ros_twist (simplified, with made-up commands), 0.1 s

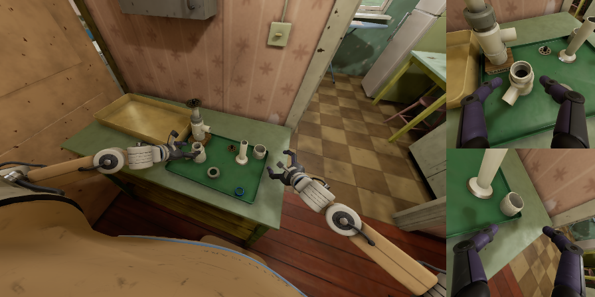R 516 -57 98, 76 43 -49, 65 -46 61, 79, tips 0 -48 146, 0 47 147. L 432 316 117, 77 -20 -60, -25 -97 0, 66, tips 0 42 146, 0 -41 147. Base. Head 21 50. Camera 89 29 625, 60 23 -77, 36 -93 0

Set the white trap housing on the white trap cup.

right_twist: {linear: {x: 0.094, y: 0.140, z: -0.081}, angular: {x: 1.29, y: 0.86, z: -0.86}}
right_gripper: {position: 0.079}
right_thumb: {thumb_x: 0.000, thumb_y: 0.000, thumb_z: 0.000}
right_index: {index_x: 0.000, index_y: 0.000, index_z: 0.000}
left_twist: {linear: {x: 0.000, y: 0.000, z: 0.000}, angular: {x: 0.00, y: 0.00, z: 0.00}}
left_gripper: {position: 0.066}
left_thumb: {thumb_x: 0.000, thumb_y: 0.000, thumb_z: 0.000}
left_index: {index_x: 0.000, index_y: 0.000, index_z: 0.000}
cmd_vel: {linear: {x: 0.000, y: 0.000}, angular: {z: 0.00}}
head: {pan: 0.00, tilt: 0.00}
